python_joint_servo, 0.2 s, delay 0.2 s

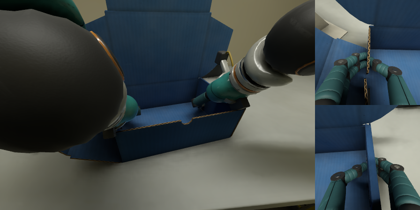R joints 54 60 -64 128 -156 78 -12, 462 -184 844, 63 2 -78, 8 -100 4, 4, tips 0 -7 141, 12 14 147, -12 14 147. L joints 114 21 -125 122 -143 78 61, 436 52 852, 73 6 -68, 9 -100 1, 0, tips 0 7 144, 12 -7 145, -12 -7 147. Torso joints 473. Base. Head -7 35. Camera 194 -11 1043, 82 -11 -57, -13 -99 0
right.servo_j([0.943, 1.048, -1.123, 2.237, -2.717, 1.360, -0.214])
right.gripper.move(0.004)
right.move_thumb(0.000, -0.007, 0.141)
right.move_index(0.012, 0.014, 0.147)
right.move_middle(-0.012, 0.014, 0.147)
left.servo_j([1.991, 0.374, -2.183, 2.132, -2.488, 1.361, 1.071])
left.gripper.move(0.000)
left.move_thumb(0.000, 0.007, 0.144)
left.move_index(0.012, -0.007, 0.145)
left.move_middle(-0.012, -0.007, 0.147)
torso.move(0.473)
base.move(0.000, 0.000, 0.000)
head.move(-0.131, 0.607)

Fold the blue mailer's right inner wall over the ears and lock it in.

right.servo_j([0.920, 1.085, -1.109, 2.258, -2.744, 1.292, -0.215])
right.gripper.move(0.000)
right.move_thumb(0.000, 0.004, 0.136)
right.move_index(0.012, -0.008, 0.137)
right.move_middle(-0.012, -0.007, 0.138)
left.servo_j([1.967, 0.351, -2.199, 2.113, -2.504, 1.376, 1.085])
left.move_thumb(0.000, -0.014, 0.132)
left.move_index(0.012, 0.010, 0.137)
left.move_middle(-0.012, 0.014, 0.136)
